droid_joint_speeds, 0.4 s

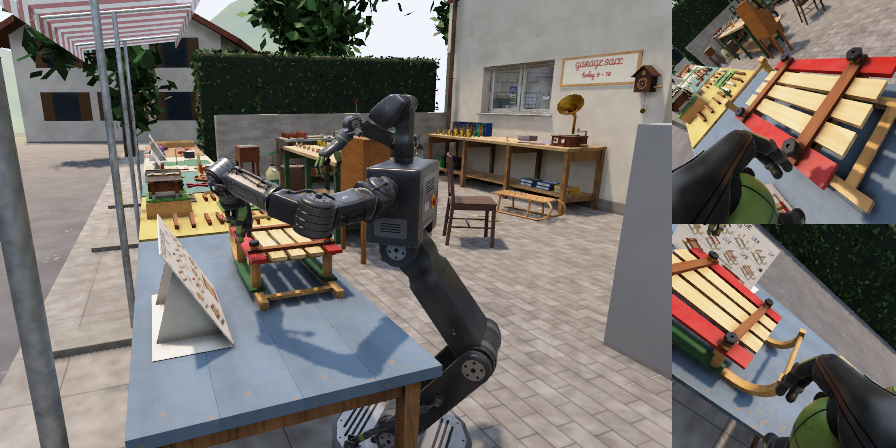R joints 127 71 -96 116 113 -73 1, 394 -235 316, 1 0 -100, 68 73 1, 42, tips 15 18 124, 24 75 125, 6 75 125, -10 40 66, -22 39 60. L joints 124 87 -109 99 125 -84 -55, 376 390 226, -1 -1 -100, -35 94 -1, 41, tips 15 -19 124, 24 -75 125, 6 -75 125, -10 -41 66, -22 -39 60. Torso joints 412. Base. Camera -390 1444 592, 40 -88 -25, -91 -41 0

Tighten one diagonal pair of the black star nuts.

[-0.21, -0.41, 0.12, -0.17, 0.30, 0.11, -0.51, 0.56, 0.000, 0.000, 0.000, 0.000, 0.000, 0.000, 0.000, 0.000, 0.000, 0.000, 0.000, 0.000, 0.000, 0.000, 0.000, 0.01, 0.02, 0.03, 0.49, -0.43, 0.49, 1.10, 0.57, 0.000, 0.000, 0.000, 0.000, 0.000, 0.000, 0.000, 0.000, 0.000, 0.000, 0.000, 0.000, 0.000, 0.000, 0.000, 0.001, 0.000, 0.000, 0.000]
